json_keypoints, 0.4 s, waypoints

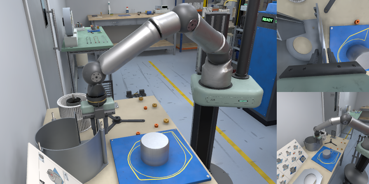R 479 -476 116, 0 0 -100, -41 91 0, 30. Base. Camera 1136 -239 586, -90 -13 -42, -13 99 -2
{"arm": {"points": [479.6, -475.9, 235.5, 489.3, -499.0, 115.6, 469.0, -453.8, 115.5]}, "base": [0.0, 0.0, 0.000]}

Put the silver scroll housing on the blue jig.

{"arm": {"points": [481.3, -475.6, 236.4, 485.0, -485.2, 116.4, 476.7, -466.9, 116.4]}, "base": [-0.1, 0.0, 0.001]}
